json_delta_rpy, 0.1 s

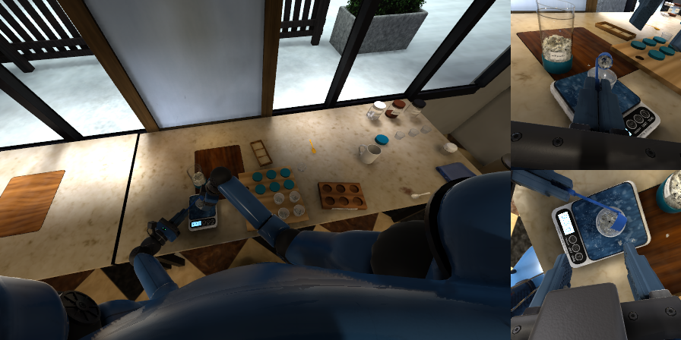R 460 139 159, 7 41 -91, 98 -17 0, 66. L 444 254 103, 73 -65 -21, -66 -75 -2, 6. Base. Head -10 57. Camera 99 -13 922, 53 -10 -84, -18 -98 0

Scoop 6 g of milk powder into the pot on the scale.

{"left": {"position": {"x": -0.5, "y": 0.3, "z": -3.5}, "rotation": {"roll": -2.1, "pitch": -1.9, "yaw": 0.1}, "grip": 0.00}}
